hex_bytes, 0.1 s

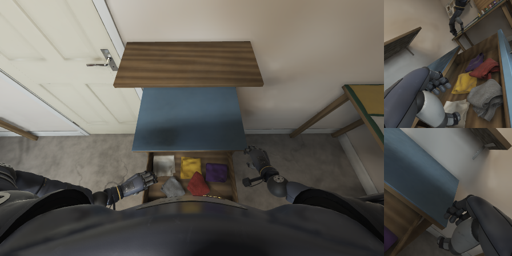R 275 718 214, -2 97 25, -9 -25 96, 36, tips 15 21 125, 21 73 125, 4 72 125, -13 73 122, -28 75 109. L -205 778 100, 40 88 24, -77 47 -44, 51, tips 15 -14 125, 21 -80 126, 4 -79 125, -12 -80 121, -27 -82 110. Base. Head 0 62. Camera 1601, 0 88 47, 100 0 0

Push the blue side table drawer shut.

8008008008008008009DA8008008008008008008008008008008008008008008008018067FC80080080077F800800800800800800800800800800800800800800800800800800800800
